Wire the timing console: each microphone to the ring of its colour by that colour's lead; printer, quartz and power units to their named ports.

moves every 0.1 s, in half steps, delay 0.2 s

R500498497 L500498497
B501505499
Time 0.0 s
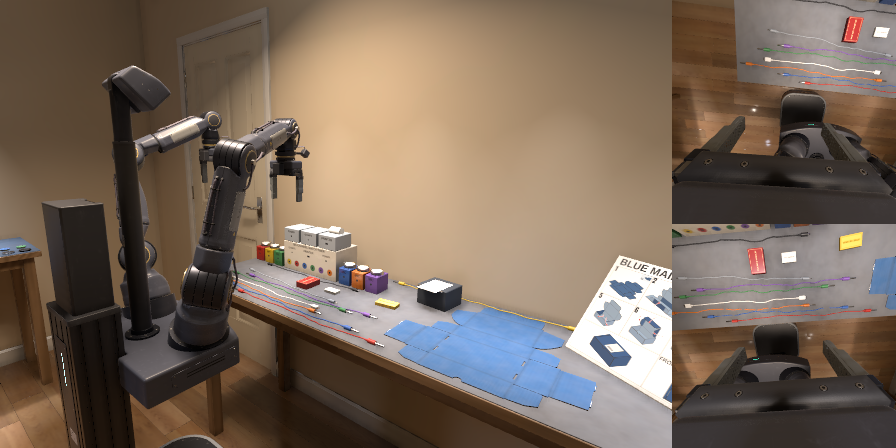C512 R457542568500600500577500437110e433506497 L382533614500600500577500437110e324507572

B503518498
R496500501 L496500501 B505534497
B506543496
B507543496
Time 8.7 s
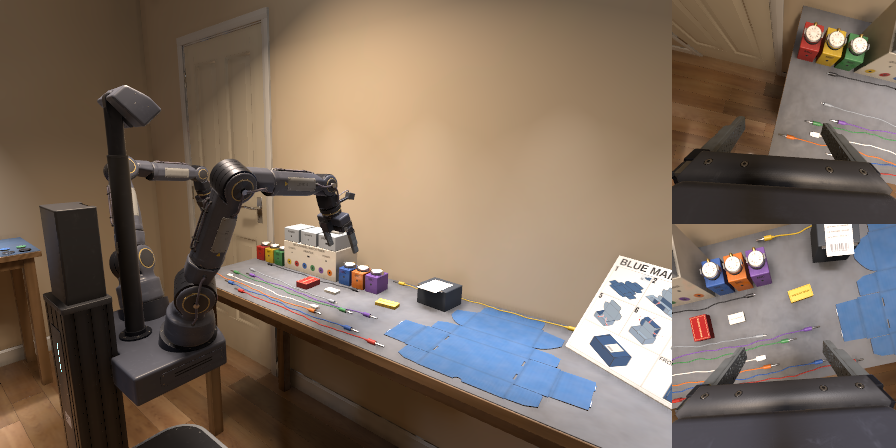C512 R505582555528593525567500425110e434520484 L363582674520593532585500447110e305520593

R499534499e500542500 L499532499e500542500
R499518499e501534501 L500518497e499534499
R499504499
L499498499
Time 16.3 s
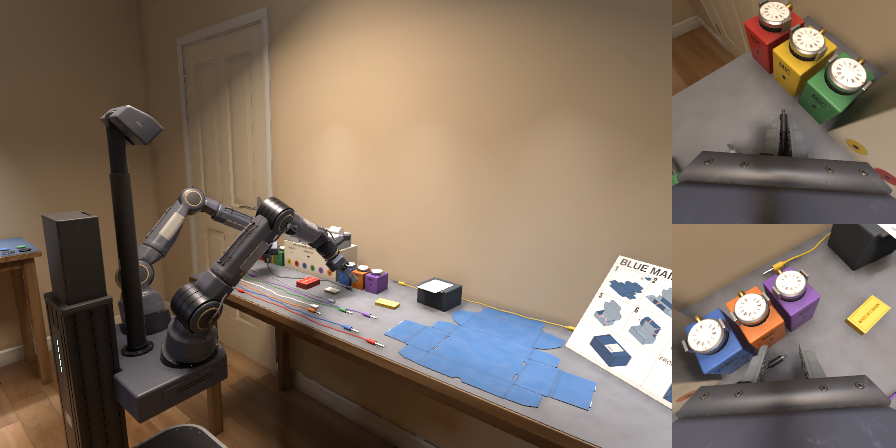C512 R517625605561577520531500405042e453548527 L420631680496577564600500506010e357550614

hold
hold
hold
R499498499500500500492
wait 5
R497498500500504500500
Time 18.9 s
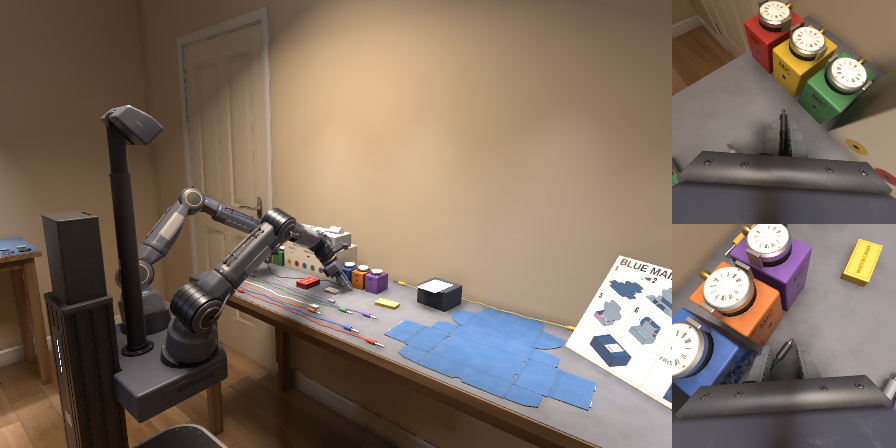C512 R513637608557582496494500400034e453559543 L420631680496577564600500506010e357550614

R499498499500500500500
hold
hold
hold
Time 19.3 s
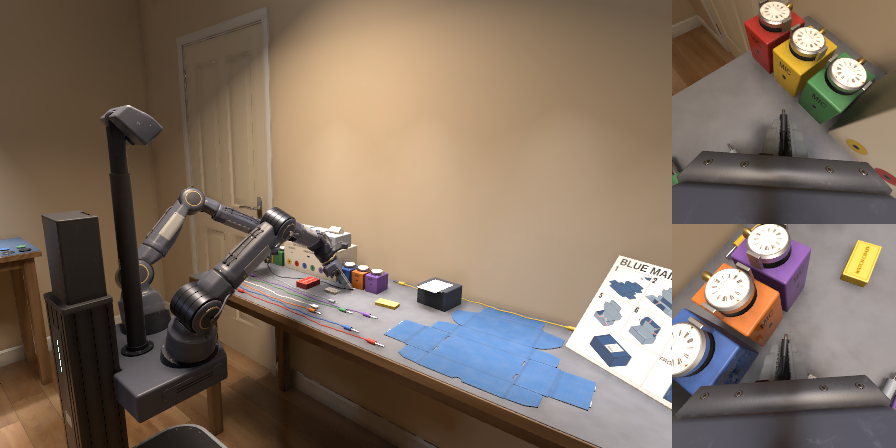C512 R513636608558582496494500400011e453558542 L420631680496577564600500506010e357550614

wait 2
R493480499500494500500 L500486494500502500500
R486456500500490500500 L500470489500506500500
R480426498501486499500 L500452483501508499500
R477410492501486499500 L498442482501510499500
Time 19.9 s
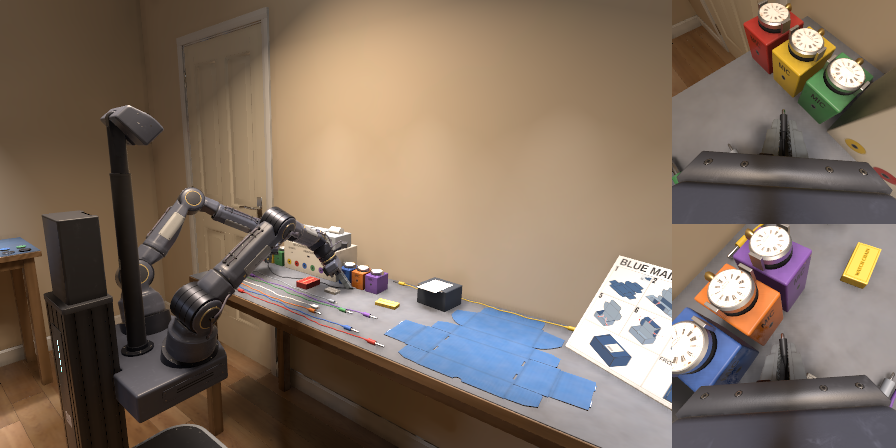C512 R513634608558582498496500400011e452558542 L420629679497577564600500505010e357550614

R477396486501486499500 L495432482500510500500e469476489
R477390483500486500500 L493424482500510500500e463476489
R470390488501482499500 L488420483500508500500
R460396495500474497500 L490418482500510500500
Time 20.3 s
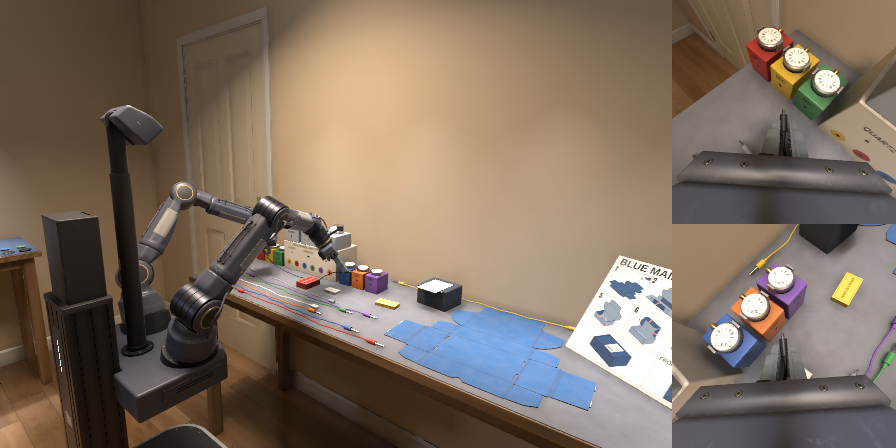C512 R508615607558581504507501400011e449548534 L420617676502577564600500498010e351545611

R451424508500466497500 L500418477500516500500
R445452519501462496500 L512426473500522500500
R442472528503460497500e495488470 L525446471501526501500
R441478532503460497500e498492476 L532468473501528501500
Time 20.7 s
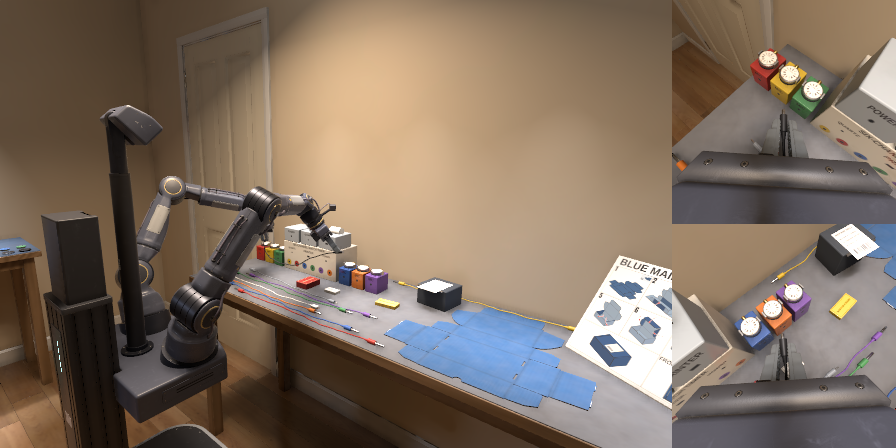C512 R500597607557580516526501404011e444540523 L419600672508577564599499488010e343539607

R443484531501462496500e498492482 L535482475500528500500
R438484532501460496500 L534486477499530499500
R440488531503460497500 L531490480500530500500
R444498529501462499500 L527490481501530499500
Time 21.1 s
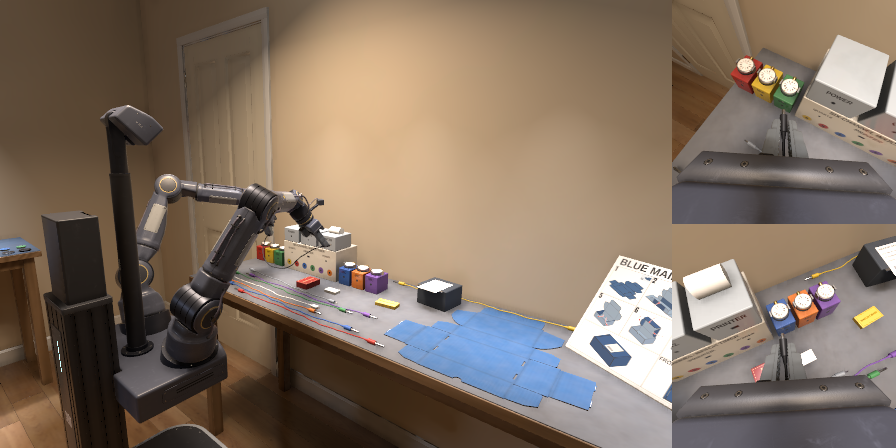C512 R488593614553578533553501415011e443538518 L426594666520577561595500468010e341538606

R455530532501466499500 L528490480501530499500
R469562532501472499500 L529490481500528500500
R491582527501486499500 L535498484500524500500
R506584520 L537504491500520500500
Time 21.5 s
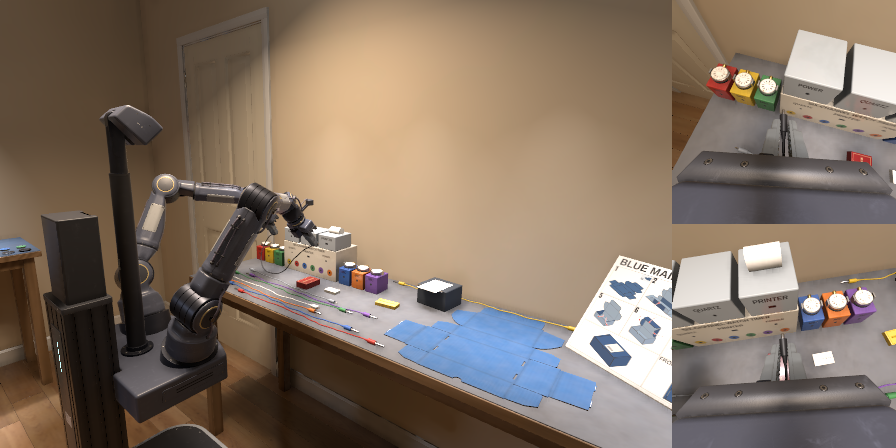C512 R477596621543577547573500432011e443537516 L432592662533576555586500449010e338537607

R514568520 L530514504500514500500
R517552520 L524522512499510499500
R519540521500500500500 L519524515499508499500
R517530520 L513520513
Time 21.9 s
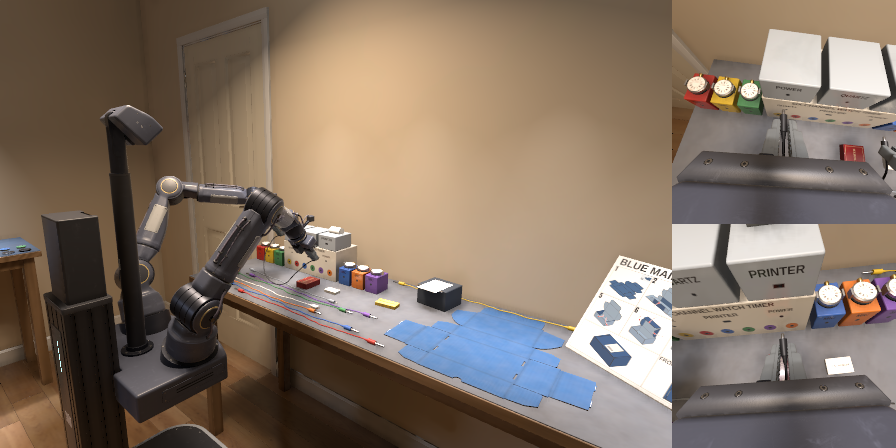C512 R479612625542577549576500435011e446541522 L439594662540577550578500438010e341539609

R512516514 L506510508
L500502503
hold
hold
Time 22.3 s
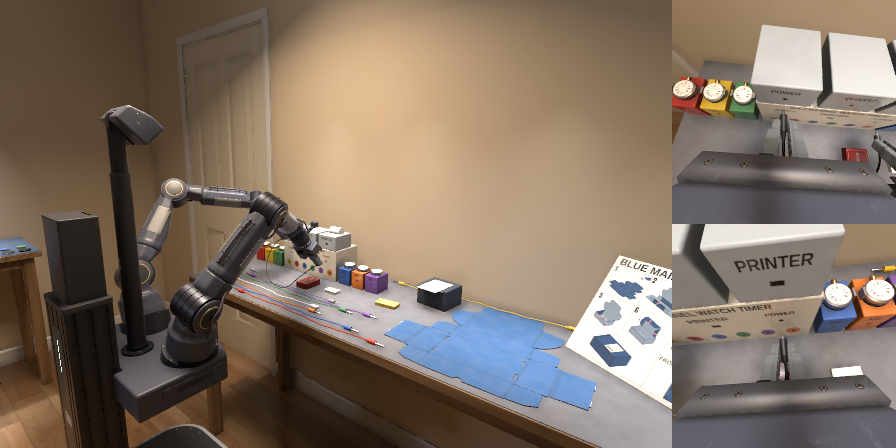C512 R482618629541577549576500435011e448545527 L442598665541577549577500436010e343542612

hold
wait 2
R504496504497500503500 L503496503500506500500
R507494510492502506500 L506494508500512500500
R510494513490502507500 L507496510500512500500
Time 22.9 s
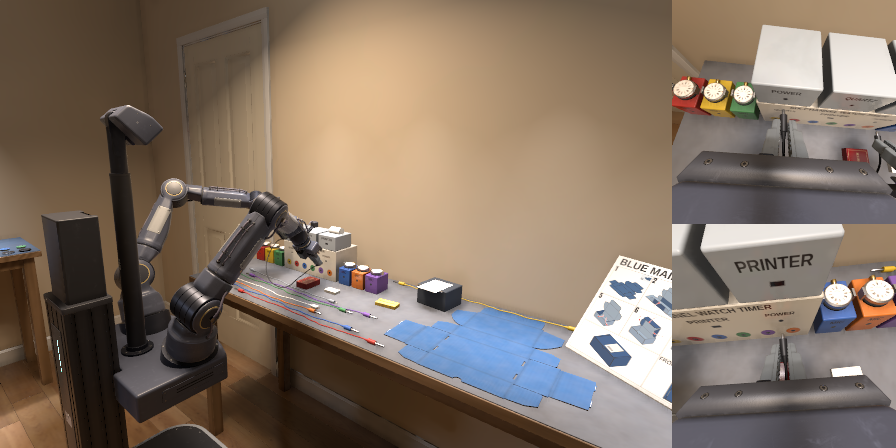C512 R482617629541577549576500435011e448545527 L442598664542577549576500435010e343542612

R509496514494502506500 L507496510500510500500
R510496510497500503500 L509496508
R509498511 L510498510
R512496514 L513498513501500499500
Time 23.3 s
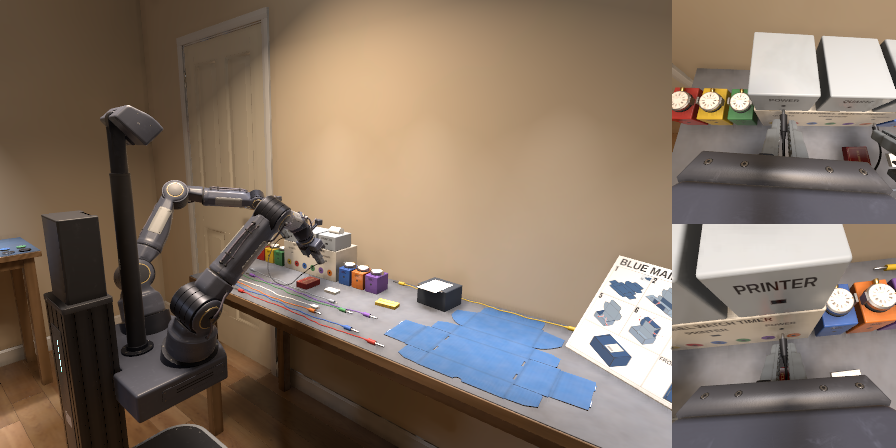C512 R484617632538581544575500434011e450548531 L444597667545577545571500430010e343544614

R513498515501500499500 L513498515
R516498518503500497500 L516498518503500497500
R520498522 L520498522504500496500
R519498521 L516500518
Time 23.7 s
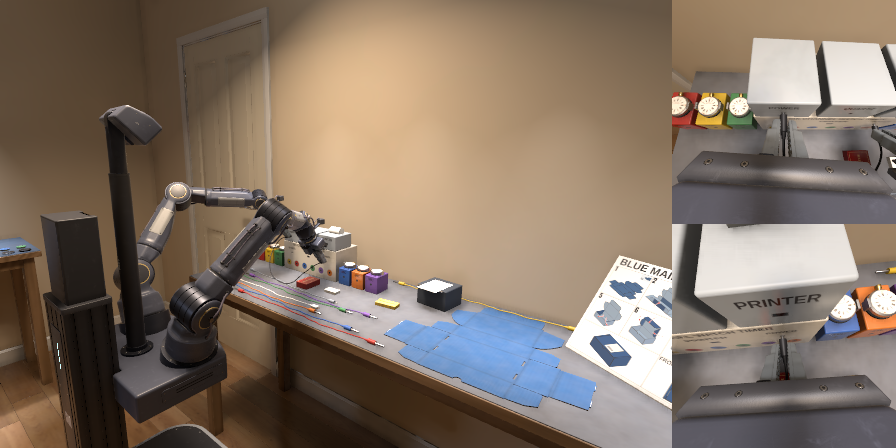C512 R486616634538582543575500434011e451550534 L445597669545577545571500430010e346546615

R513498515506500497500 L514498517
hold
hold
hold
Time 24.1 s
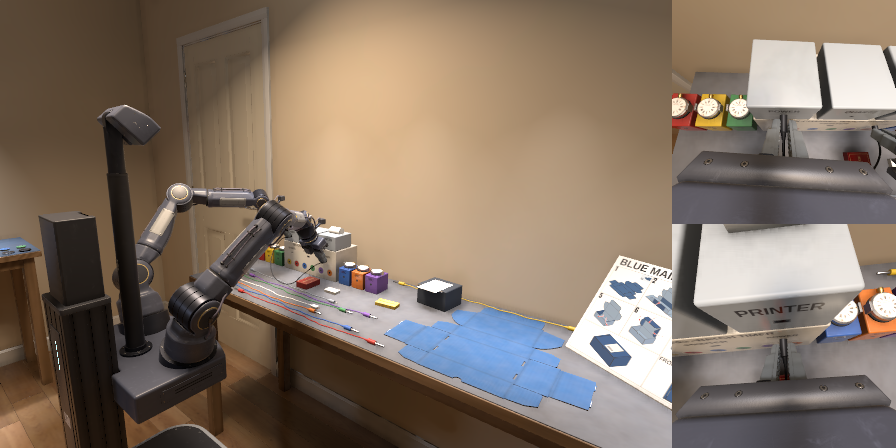C512 R487617635537582543575500434011e451552536 L446597670544578545571500430010e348547616

hold
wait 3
R506496506504500496500 L506498506504502496500
R500496497503500497500e503496489 L499498499503502497500e487496502
R499496496e504498490 L499498496e490498502
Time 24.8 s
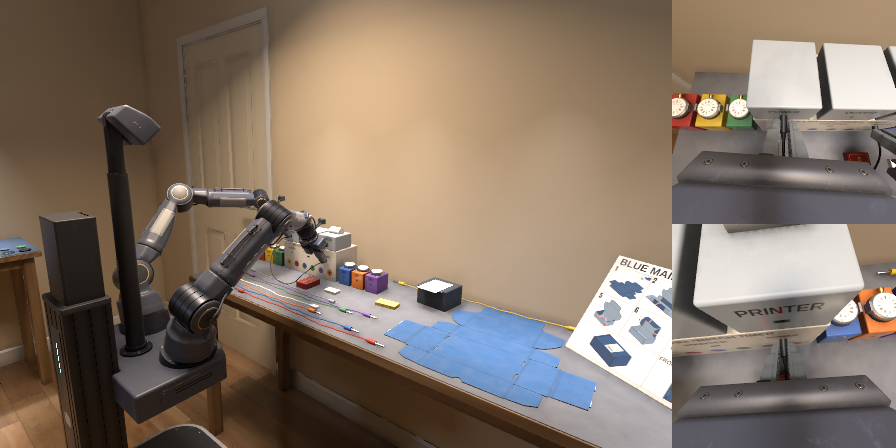C512 R487617635537582543575500434011e452552536 L446597670544578545571500430010e348547616

R499496496e501498496 L499498496e496500501
hold
hold
R500496497500500500511 L497498497500500500511
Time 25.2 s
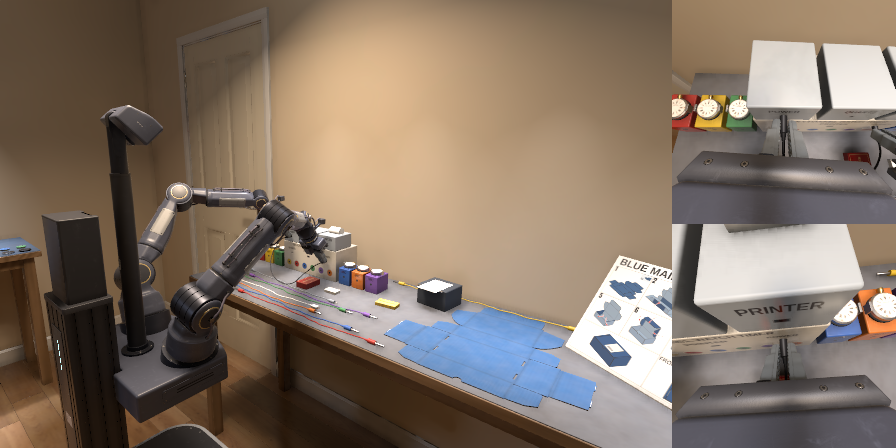C512 R487617635538582543575500434011e452551534 L446597670545577545571500429010e346547616

hold
hold
hold
R497498497
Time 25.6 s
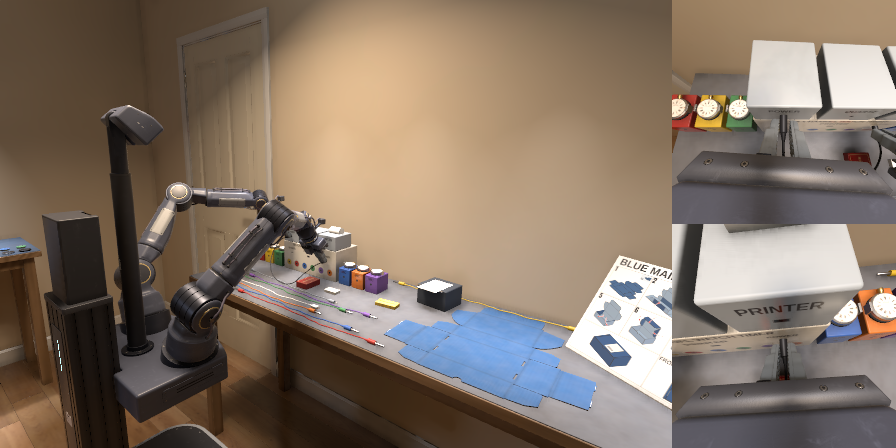C512 R487617635538582543576500435012e452551534 L446597670545577545571500429021e346546616

L500498500
R493492493500504500500 L493492493500498500500
R486480480501508499500 L480478481500492500500
R477464464501514499500 L465464467503484500500
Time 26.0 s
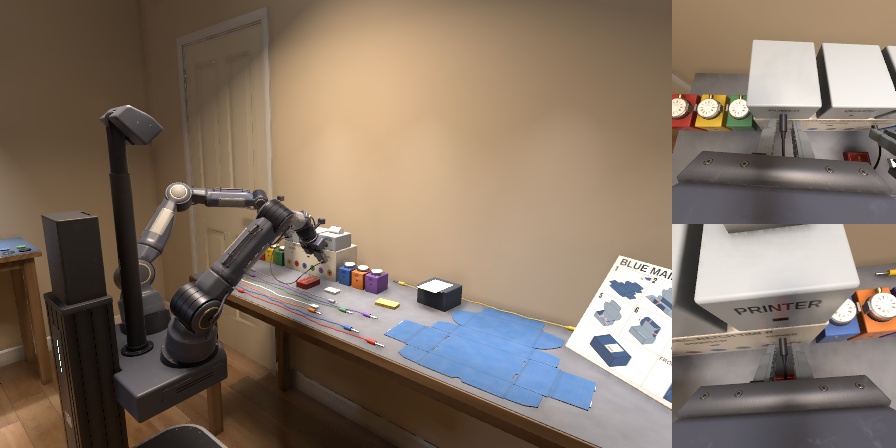C512 R486616635538582543575500434022e452551534 L446597669545577545571500429021e346546616

R475456445501522499500 L454458456503476500500
R488464432499530499500 L450472454503468500500
R510482426499534499500 L454492464503462500500
R533500423500536497500 L461512474501460501500
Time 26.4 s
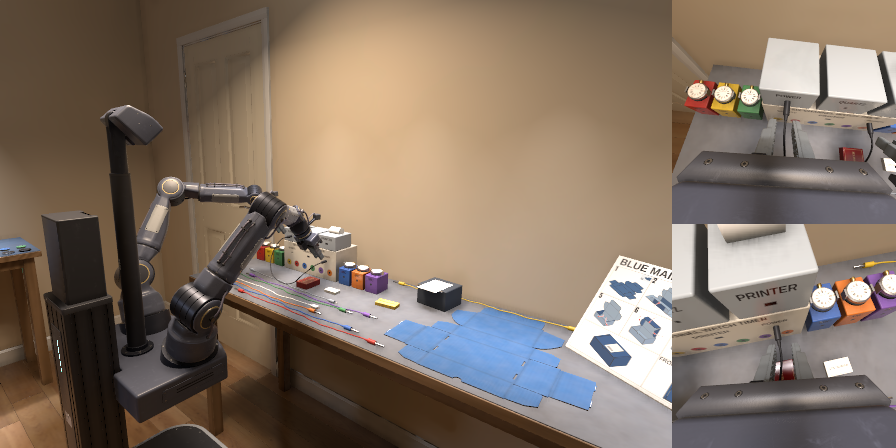C512 R482609626544581539566500425022e447545529 L438590662539576552580500439021e341540610

R544508423500536497500 L469518481501462501500
R545510424500538497500 L471516484503462500500
R547510423500538497500 L473514485503460500500
R545512421499538499500 L476514485504460501500
